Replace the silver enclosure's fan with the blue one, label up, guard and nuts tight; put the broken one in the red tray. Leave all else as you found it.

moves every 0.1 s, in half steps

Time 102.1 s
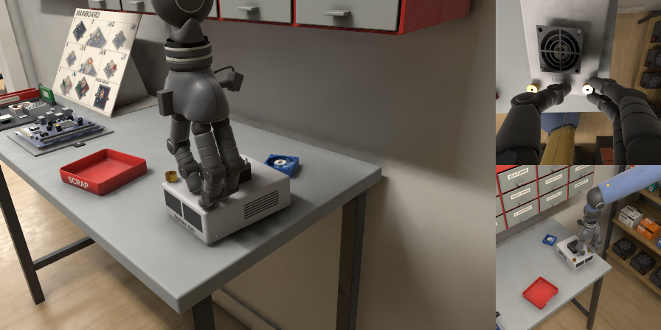C527 R475579386500600500564500423028t500476676i515526678m485527678e470429295

Ri500498500m500497500
Ri500507500m500503500
Ri500506500m500506500
Ri500506499m500507500
Ri500506499m500506500
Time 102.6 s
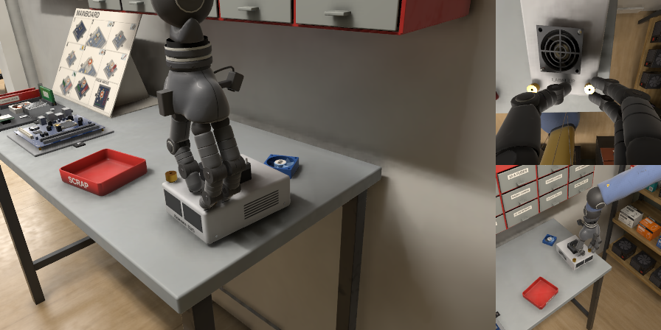C527 R475579386500600500564500423033t500476676i515531677m485531678e470429295

Ri500506499
Ri500507500m500499500
Ri500509501m500495500
hold
Ri500502501m500495500
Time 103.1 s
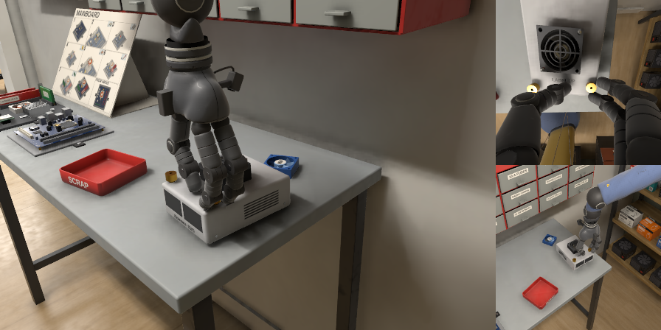C527 R475579386500600500564500423037t500476676i515542678m485529678e470428295

Ri500499500m500498500
Rm500499500
Rm500501500
hold
hold
R501496493
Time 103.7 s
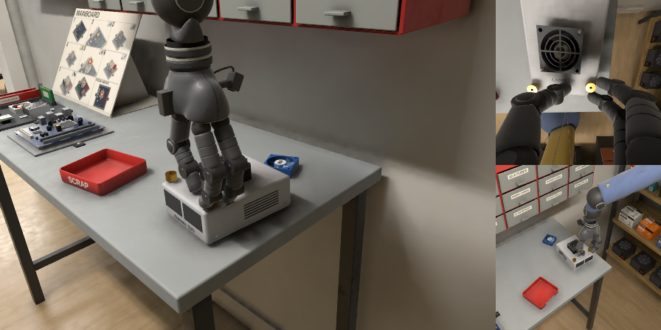C527 R475579386500600500564500423036t500476676i515541678m485528678e470428296

R505496488
R506496484
R506496484
R507496485
R506496487
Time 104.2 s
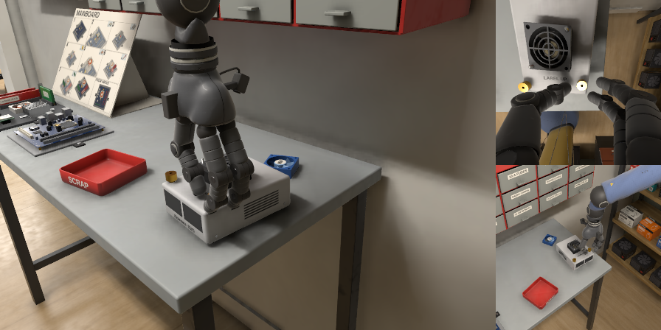C527 R477579382500600500564500423037t500476676i515541678m485529678e471429291

R503496490
hold
hold
hold
Ri500493500m500495500
Ri500488500
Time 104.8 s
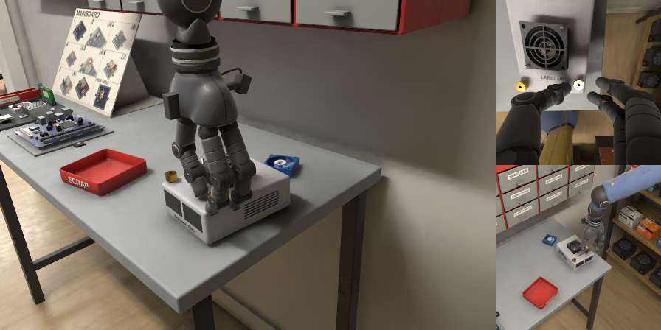C527 R478579381500600500564500423034t500476676i515538678m485527678e470429290

hold
Ri500488500
Rt500502500i500501500m500499500
Rt500506498i500499499m500495499
Rt500499500i500496500m500499500
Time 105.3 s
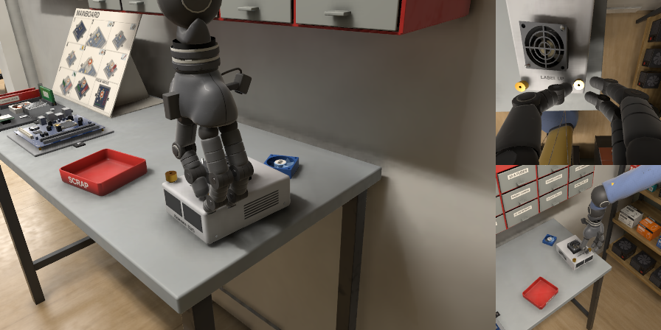C527 R478579381500600500564500423024t500479676i515529677m485522678e470429290

Rt500503499i500495499m500497499
Rt500496501i500500501m500502500
Ri500498501
Ri500498501m500502501
Rt500504501i500495500m500497501
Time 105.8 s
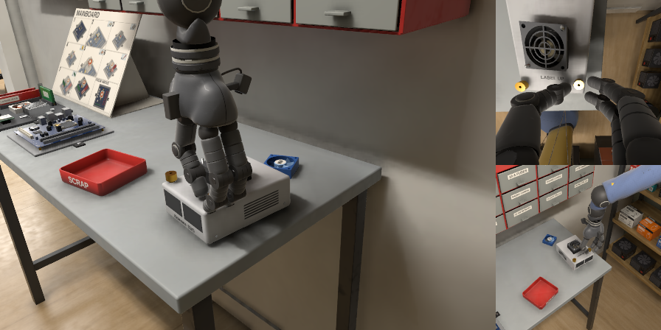C527 R478579381500600500564500423026t500476676i515524678m485523678e470429290

R498498499t500504501i500494500
Rt500505500i500495500m500495500
Rt500506500i500495500m500494500
Rt500506500i500494500m500494500
Rt500505500i500495500m500495500
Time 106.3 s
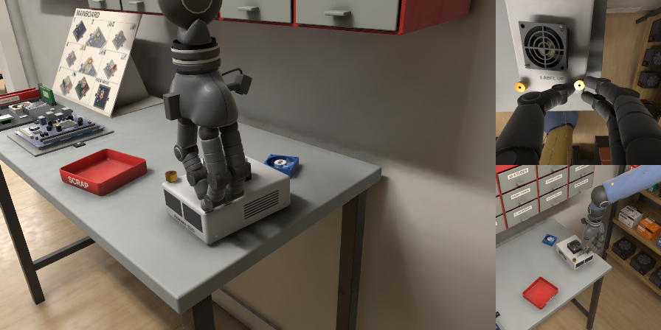C527 R478579381500600500564500423011t500483677i515518679m485515678e471429290

Rt500502499i500498499m500499499
R497496500t500504498i500496498m500499499
R494492501
R489490504t500505498i500494498m500497499
R482492509
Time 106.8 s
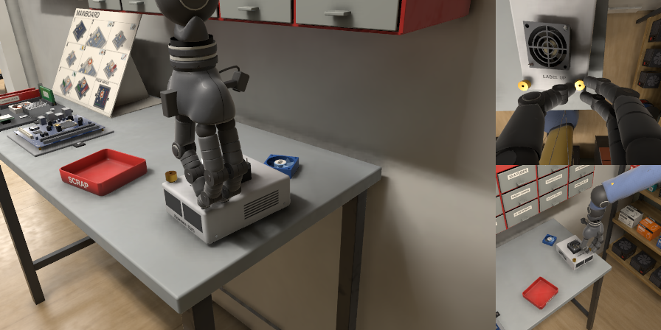C527 R476578382500600500564500423009t500484677i515518678m485513677e470429291

R480496509
R484502507
R489502504
R494500501
hold
hold
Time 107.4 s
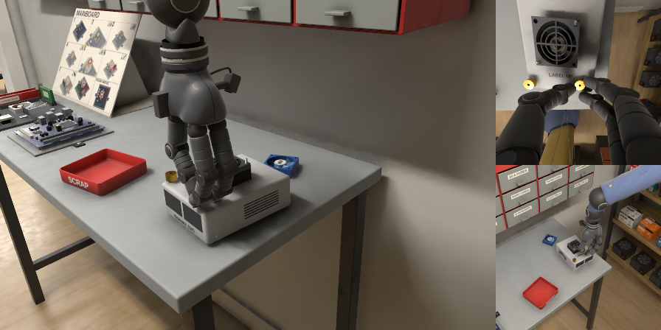C527 R474579383500600500564500423008t500484677i515518678m485512677e470428293

Rt500503499i500495499
Rt500501500i500498500
Rt500499500i500501500m500501500
Rt500498500i500502500m500502500
Rt500497499i500503499m500504500
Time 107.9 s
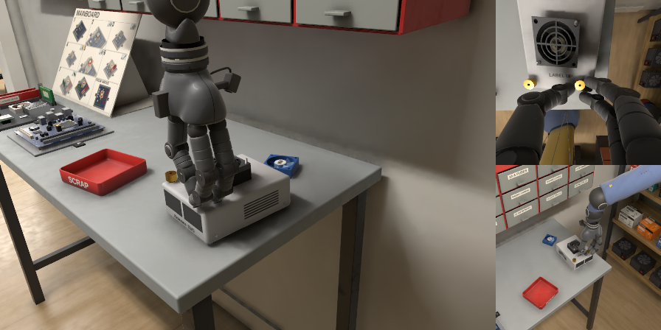C527 R474579384500600500564500423011t500483677i515520679m485513677e470428293

Rt500496499i500504499m500505500
Rt500490500i500508500m500511501
Ri500506500m500511501
Ri500503500
hold
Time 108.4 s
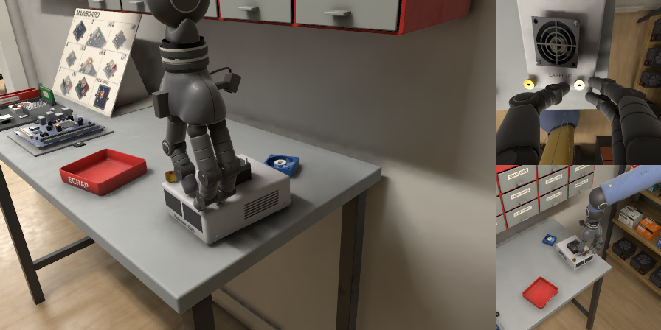C527 R474579384500600500564500423031t500473677i515526678m485525678e470428293

hold
Rm500501500
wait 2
R497474500t500502500i500498500m500499500
R495450503t500506498i500495498m500496499
R478436518t500502499i500498499m500499500
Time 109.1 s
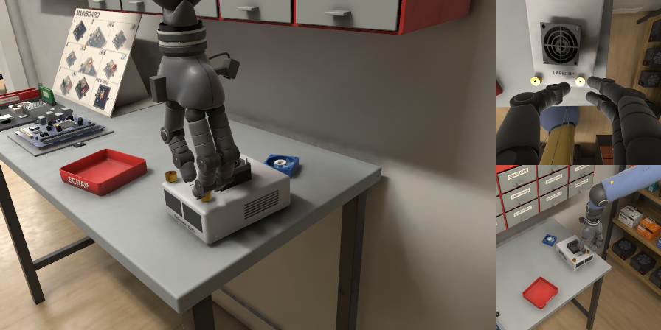C527 R473572384500600500564500423026t500476676i515524677m485524677e468426291

R459440536t500507498i500494499m500495499
R444462555t500500501i500500501m500500501
R439486564t500505499i500497499m500496499
R448498553t500496502i500502501m500501501
R462498536t500497501
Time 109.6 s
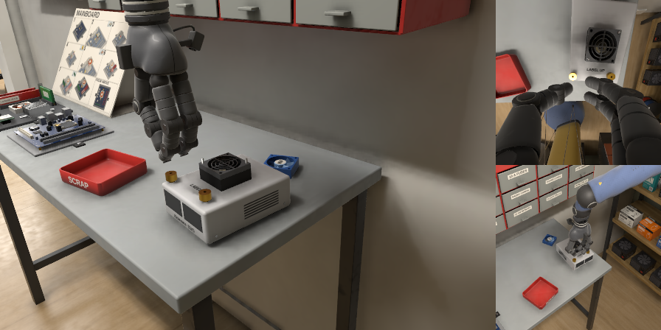C527 R460566399501600499564499423022t500478676i515521677m485522678e464419305

R479496516i500503501m500502501
hold
hold
hold
hold
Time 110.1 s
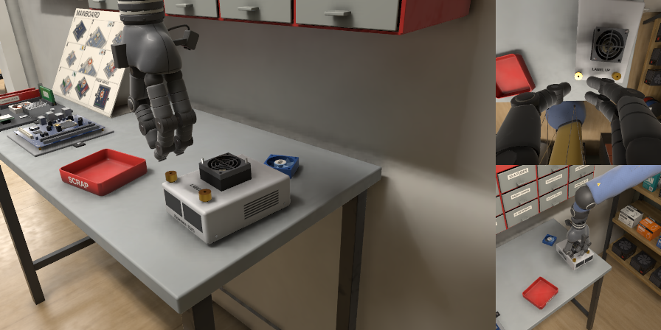C527 R458566400500600500564500423026t500475677i515524678m485523678e463419307

R497518500
R497540500
R499544502
R500534500
R497528497
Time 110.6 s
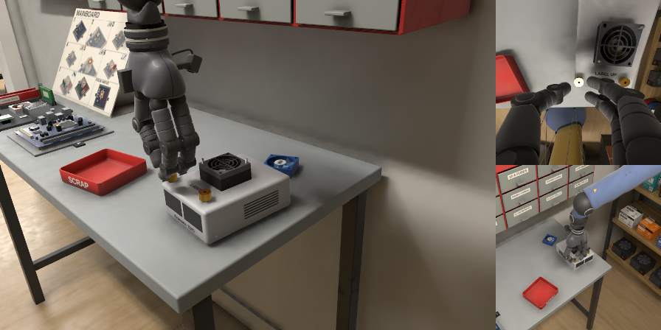C527 R459576400500600500564500423026t500475677i515524678m485523678e466423311

R496524499
R497514500
hold
hold
hold
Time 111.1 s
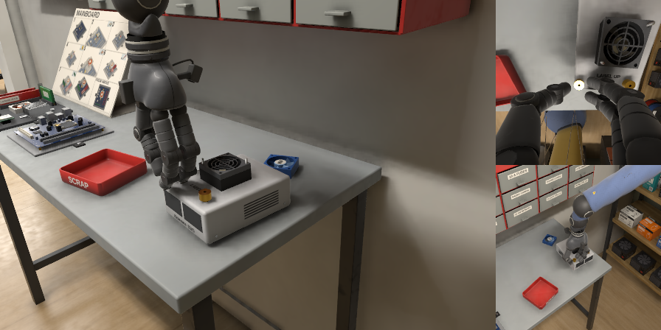C527 R459579400500600500564500423026t500475677i515524678m485523678e467425313

R497496497
hold
R497496497
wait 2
Rt500504500i500496500m500496500
Rt500505500i500495500m500495500
Rt500505500m500495500
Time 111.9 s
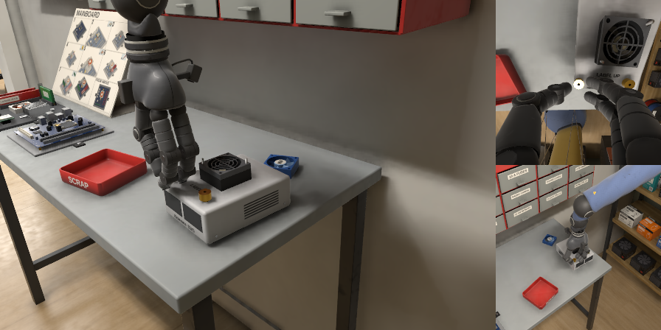C527 R458579400500600500564500423021t500478677i515521678m485521678e467425312

Rt500505500i500495500m500495500
Rt500505500i500495500m500495500
Rt500505500i500495500m500495500
Rt500501499i500499499m500499499
Rt500503498i500497498m500499499
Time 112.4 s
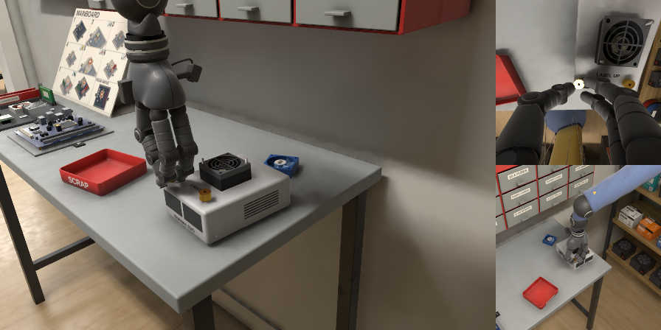C527 R458578400500600500564500423011t500483677i515518679m485514678e467425312

hold
Rt500504499i500495499m500498500
hold
hold
hold
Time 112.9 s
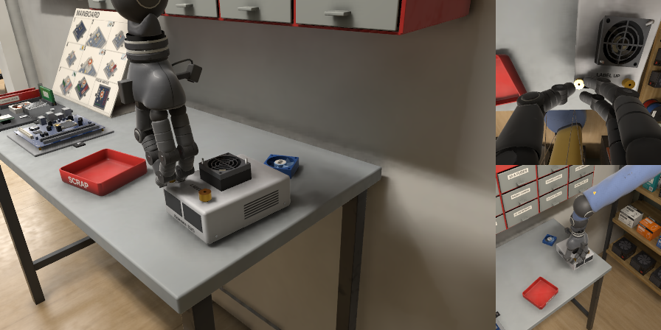C527 R458579400500600500564500423010t500483676i515518678m485513677e467425312

R501494496
R505490494
R509490489
R514496486
R513500487
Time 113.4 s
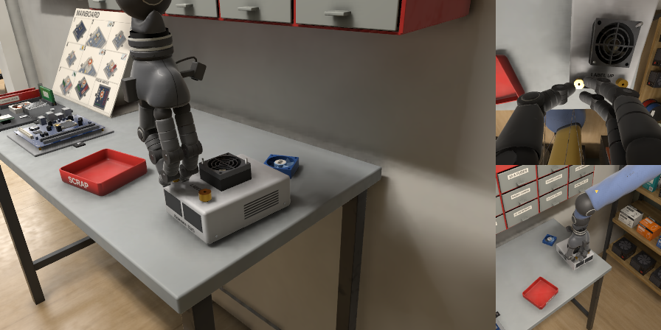C527 R461578398500600500564500423010t500483676i515518679m485513677e468425309

R509504492
hold
R498498499
hold
hold
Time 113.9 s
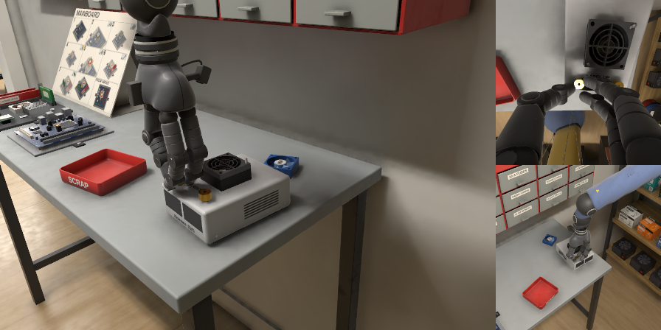C527 R462578397500600500564500423010t500483676i515518679m485513677e468425308

Rt500502499i500498499
Rt500501500i500499500
Rt500498500i500502500m500502500
Rt500497500i500503500m500503500
Rt500496500i500504500m500505500
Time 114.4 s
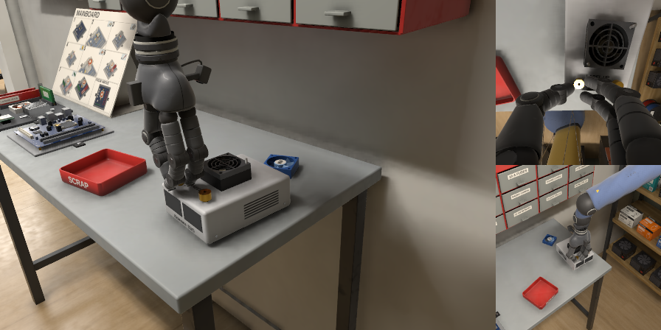C527 R462578397500600500564500423014t500481677i515520679m485514677e468425308

Rt500492500i500507500m500510500
Rt500492500m500511501
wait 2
Rm500502500
Ri500500499
hold
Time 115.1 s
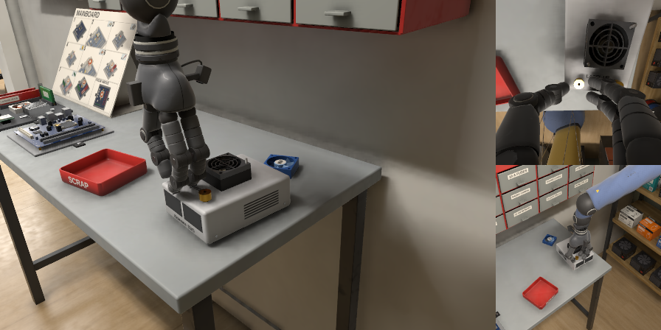C527 R462578397500600500564500423031t500473677i515526678m485526678e468425308

hold
hold
R498474499t500492500i500508500m500508500
R498450499500506500500t500483500i500517500m500517500
R503438500500528500500t500477500i500523500m500523500
R510440500500554500500
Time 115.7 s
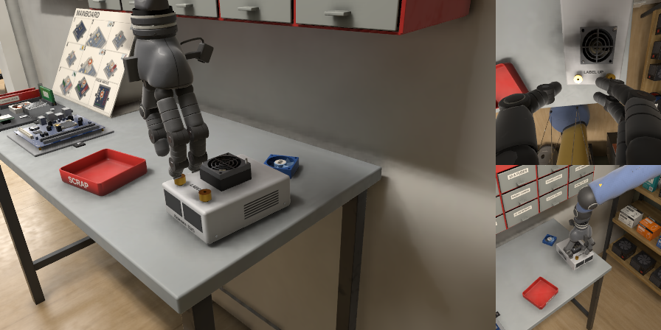C527 R463569397500600500552500415067t500454677i515543678m485543678e466422304

R515462504499578502500
R517488504499594502500
R520500504499600502500
R520498504500600500500
R519496503500600500500
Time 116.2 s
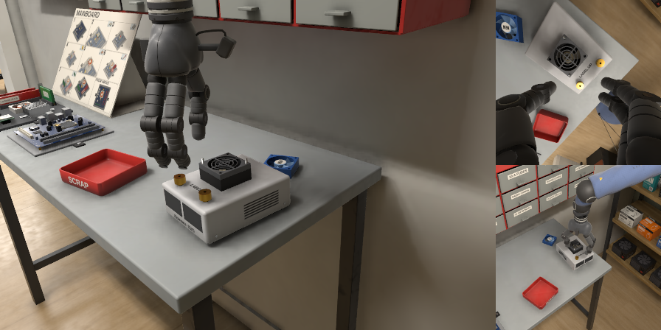C527 R469566398500600500466500406079t500449677i515550678m485550678e469426300

R517496504500600500500
R519496505499600502500
R520498504499600502500e521536497
R520498504500602500500
R519498503500602500500
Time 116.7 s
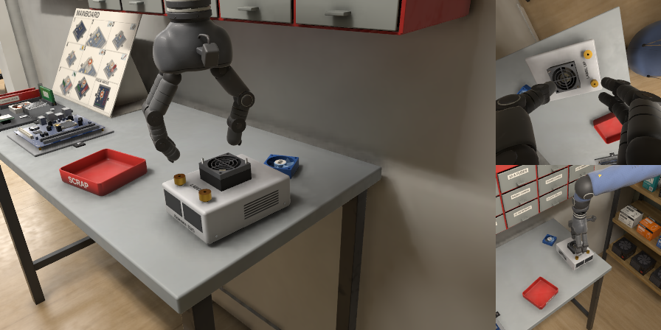C527 R475566400500600500404500473079t500449677i515550678m485550678e474434298

R517496504500600500500
R519496503500600500500
R519498503499600502500
R519498503499596502500
R516496506500582500500
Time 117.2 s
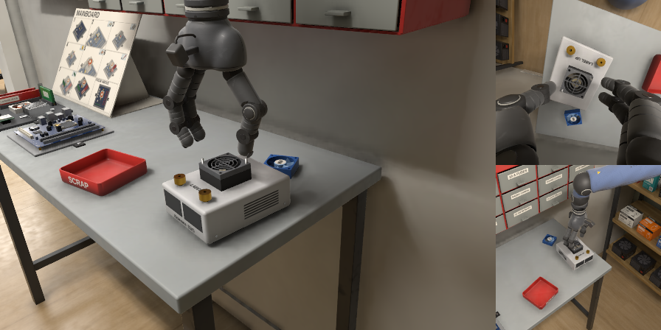C527 R481566401500600500420500560079t500449677i515550678m485550678e477440298

R510496503500560500500
R506496499500538500500
hold
hold
hold
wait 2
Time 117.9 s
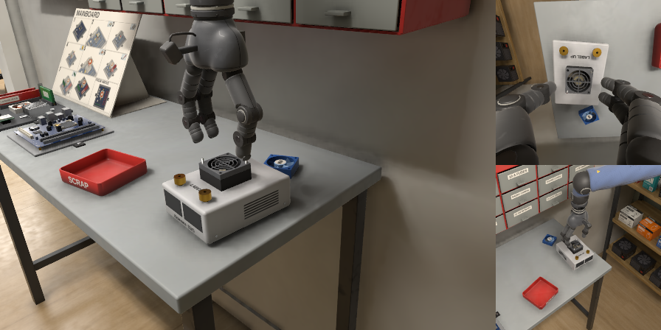C527 R482566401500600500436500577079t500449677i515550678m485550678e478442297

R497514500e509518505
R498532499
R498538499
R497534497
R497530497
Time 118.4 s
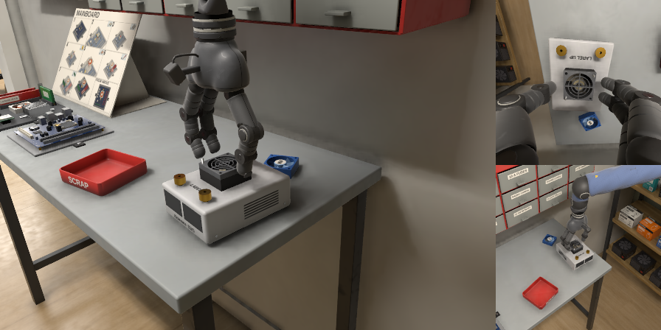C527 R482574401500600500436500577079t500449677i515550678m485550678e480445299

R497526500
R497514500
hold
hold
hold
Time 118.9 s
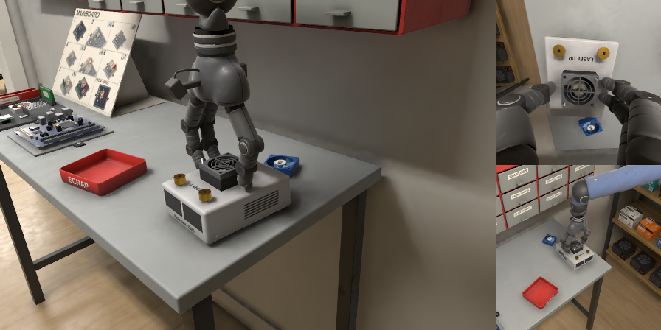C527 R482578401500600500436500577079t500449677i515550678m485550678e480447300

Rt500510500i500493500m500492500
hold
Rt500510500i500493500m500492500
Rt500507500i500493500m500493500
Ri500494500m500493500
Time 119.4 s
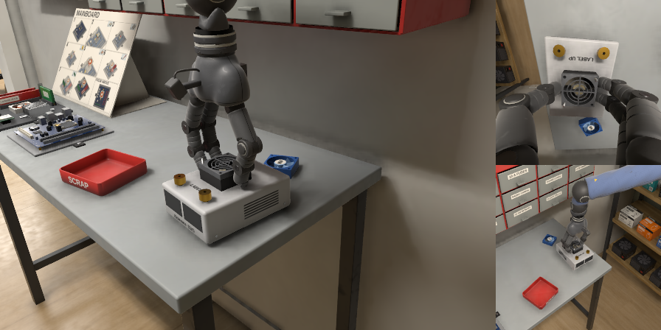C527 R482578401500600500436500577060t500459677i515542678m485542678e480447300

Ri500494500m500493500
Rt500503499i500494500m500493499
Rt500505499i500494500m500492499
Rt500507499i500494500m500491498
Rt500508499i500493500
Rt500510498i500492499m500491498
Rt500511498i500491498
R498494499
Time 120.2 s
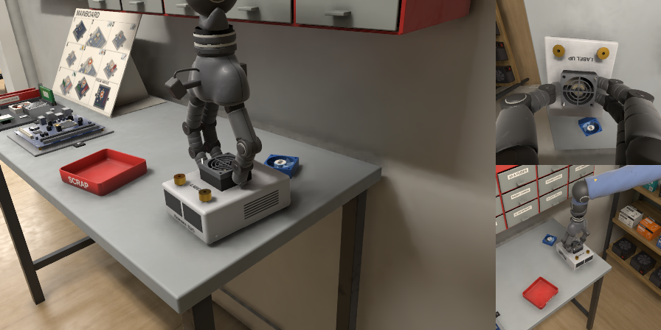C527 R482578401500600500436500577055t500461677i515539679m485538678e480447300

R498484499
R497474497
R497468497
R498466499
R498466499
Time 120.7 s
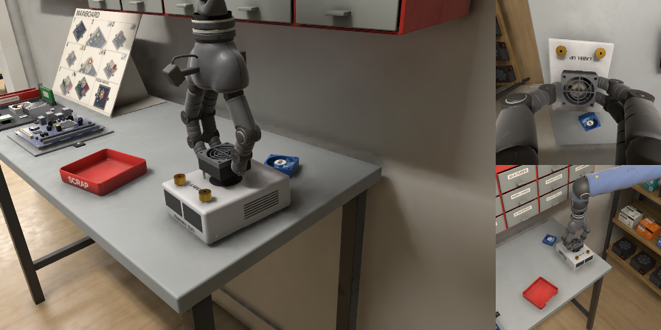C527 R482572401500600500436499577055t500461677i515539678m485539678e479445299

R498466499
R498468499
R497474497
R496482499t500501500i500494500m500495500
Rt500502500i500492500m500493500
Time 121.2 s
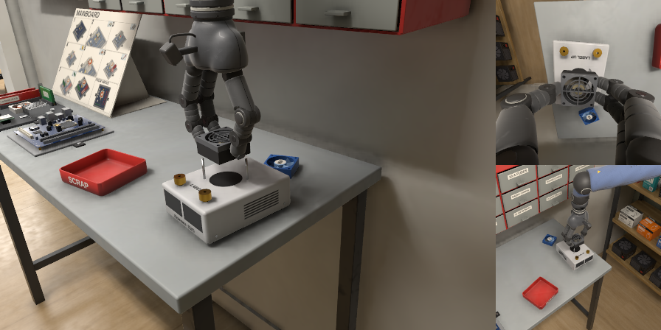C527 R482566401500600500436500577056t500461677i515539678m485538678e478442297

Rt500504499i500492499
Rt500507499i500491499m500492499
Rt500511497m500491498
Rt500513497i500491498
R486496507498498499500
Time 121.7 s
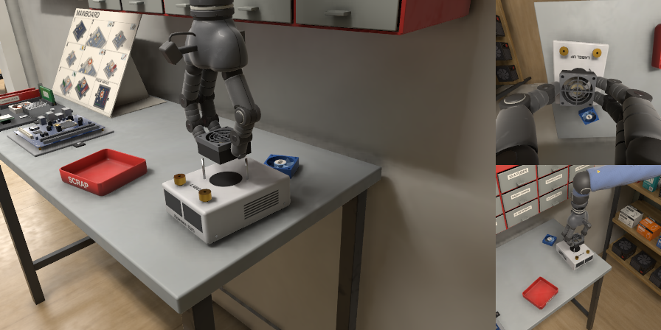C527 R482566401500600500436500577055t500459677i515536679m485536679e478442297

R466496519498494499500
R441496534500492500500
R417496543500490500500
R404496550500488500500e489486564
R399496556502488501500
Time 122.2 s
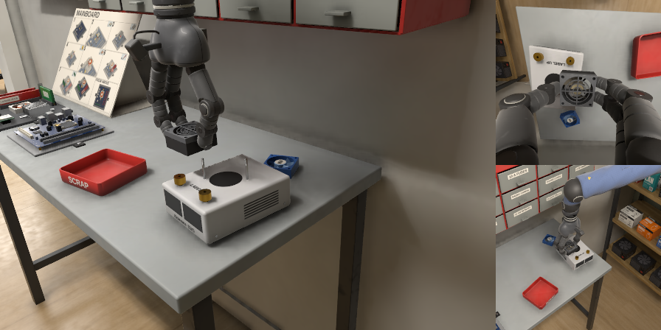C527 R465566411501600499430501572055t500459677i515536679m485536679e475437310

R397498558502488501500
R396496557502488501500
R396496557502488501500
R396496557502488501500
R396496557500486503500e471492582
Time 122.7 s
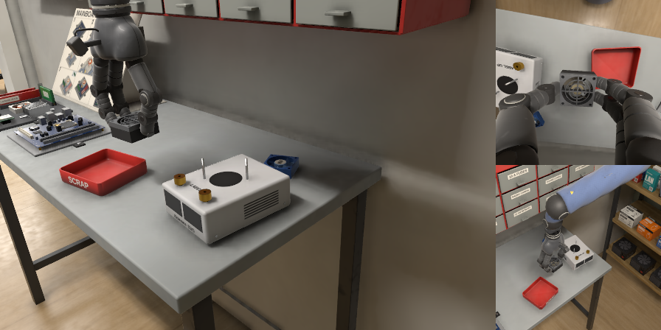C527 R438566427501600499423501563055t500459677i515537679m485536679e466429333

R395496558500486503500e486520579
R411514548502490501500e494536573
R437544536502492501500e495538566
R462558521e499536551
R484552507e506532531
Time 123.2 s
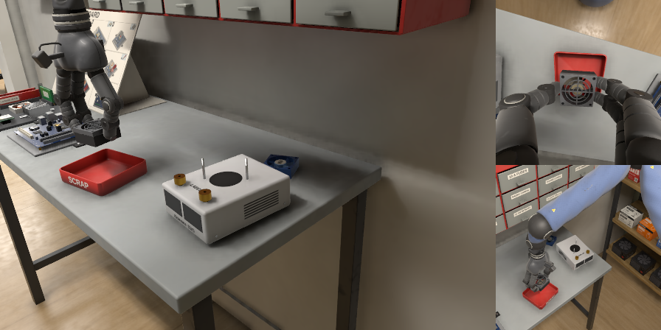C527 R418574439500600499417501556055t500459677i515537679m485536679e462435353

R496534499e511526512
hold
hold
R498496499
hold
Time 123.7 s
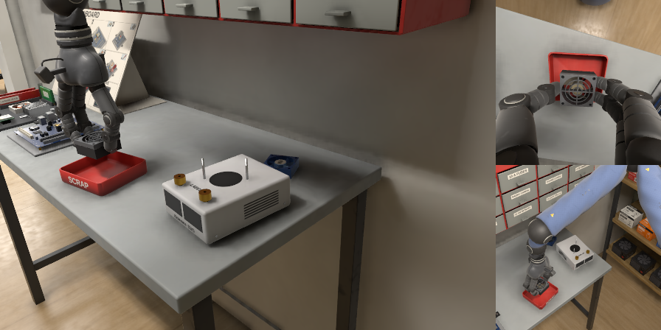C527 R417579439500600500417500556055t500459677i515537679m485536679e463438355

hold
hold
hold
R497516497502498501500
R497536497
R500542497502498501500
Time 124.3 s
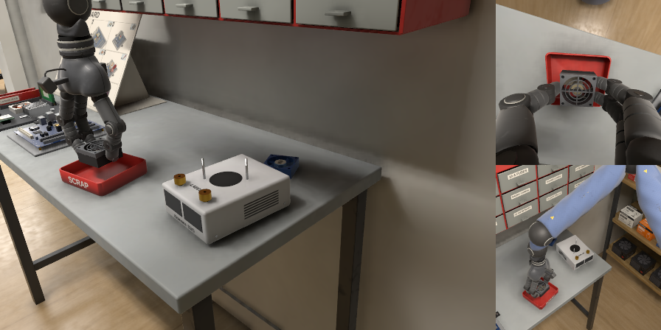C527 R417585438499600500417499555055t500459677i515537679m485536679e464440356

R498538499
R497534497
R497528497
R498516499
hold
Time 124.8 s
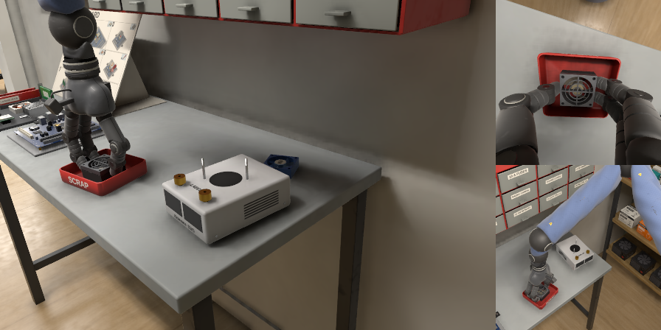C527 R417593438499600500416499555055t500459677i515537679m485536679e465445359

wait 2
Rt500502500i500499500m500499500
Rt500500501i500499500m500499500
Rt500498500i500501500m500501500
Rt500498500i500502500m500502500
Rt500497499i500504500m500504500
